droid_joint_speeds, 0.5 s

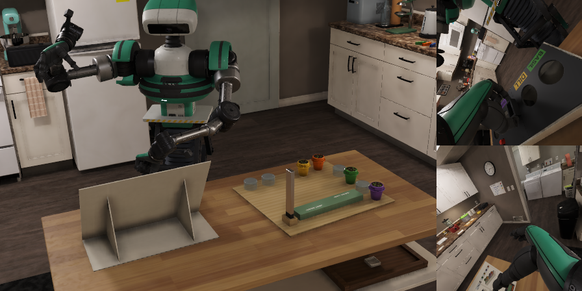R joints 78 55 -37 107 -132 86 -71, 557 -232 541, 68 51 -53, 59 -80 -2, 96, tips 15 -12 123, 21 106 124, 4 106 125, -13 107 122, -28 104 102. L joints 59 10 -54 56 91 -94 -122, 477 -6 103, 17 -36 -92, 88 47 -3, 22, tips 16 -21 125, 15 -72 125, 7 -45 63, -10 -43 56, -22 -42 51. Torso joints 373. Base. Camera 2175 525 983, -91 -14 -39, -13 99 -4

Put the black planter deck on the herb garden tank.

[0.00, 0.00, 0.00, 0.00, 0.00, 0.00, 0.00, 0.00, 0.000, 0.000, 0.000, 0.000, 0.000, 0.000, 0.000, 0.000, 0.000, 0.000, 0.000, 0.000, 0.000, 0.000, 0.000, -0.02, 0.01, 0.00, 0.03, -0.01, 0.02, 0.00, 0.80, -0.001, 0.041, 0.008, -0.005, -0.042, 0.010, 0.000, 0.000, 0.000, 0.000, 0.000, 0.000, 0.000, 0.000, 0.000, 0.000, 0.000, 0.000, 0.000]
